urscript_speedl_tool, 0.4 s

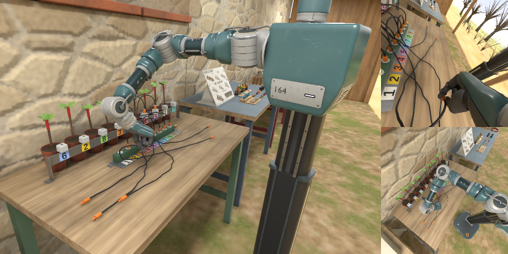R -166 432 820, -3 100 4, 86 0 51, 0, tips 1 49 119, 23 47 124, 7 45 63, -10 43 56, -22 42 51. Base. Camera 558, 2 37 93, 100 -6 0

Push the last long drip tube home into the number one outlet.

speedl(in_tool([-0.137, 0.046, 0.033, 0.09, -1.00, 0.68]), a=5)
rq_move(254)
set_thumb([0.000, 0.000, 0.000])
set_index([0.000, 0.000, 0.000])
set_middle([0.000, 0.000, 0.000])
set_ring([0.000, 0.000, 0.000])
set_little([0.000, 0.000, 0.000])
set_base([0.000, 0.000, 0.000])
